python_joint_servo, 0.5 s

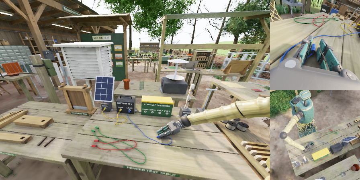R joints 127 58 12 109 13 -56 46, 585 -296 30, -9 93 -36, 100 10 0, 24. Torso joints 597. Head -10 26. Camera 140 -16 657, 89 -15 -44, -17 -99 0
arm.servo_j([2.222, 1.020, 0.209, 1.895, 0.225, -0.971, 0.807])
arm.gripper.move(0.024)
torso.move(0.597)
head.move(-0.166, 0.456)

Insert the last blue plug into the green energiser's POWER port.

arm.servo_j([2.223, 1.019, 0.204, 1.894, 0.222, -0.970, 0.809])
arm.gripper.move(0.014)
head.move(-0.163, 0.456)
